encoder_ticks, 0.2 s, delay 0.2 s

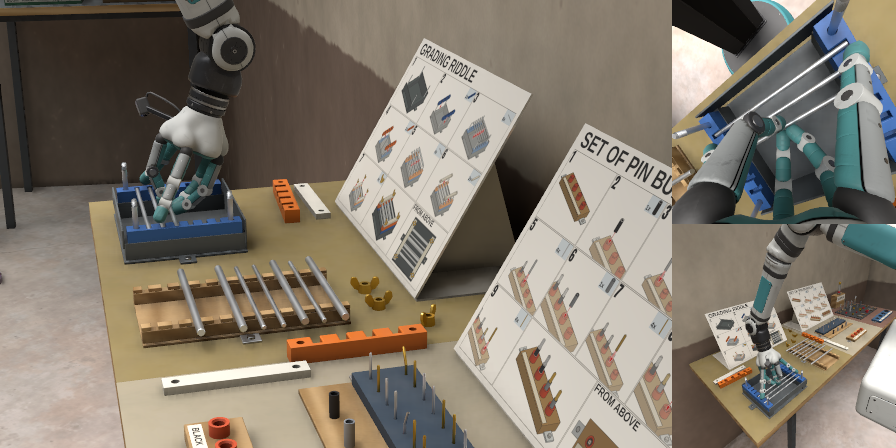R joints -3 58 95 5 48 6, 502 41 51, -37 4 -93, 92 -11 -38, 4, tips 0 -10 146, 97 -32 142, 7 8 146, -7 8 146, -96 -31 143. Torso joints 861. Base. Camera 145 -1547 578, 34 88 -33, 93 -37 -1
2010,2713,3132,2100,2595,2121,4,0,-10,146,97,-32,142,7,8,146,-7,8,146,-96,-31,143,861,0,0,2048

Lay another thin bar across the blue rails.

2011,2678,3143,2097,2619,2123,6,0,-11,146,99,-33,141,7,9,146,-7,9,146,-99,-32,141,861,0,0,2048
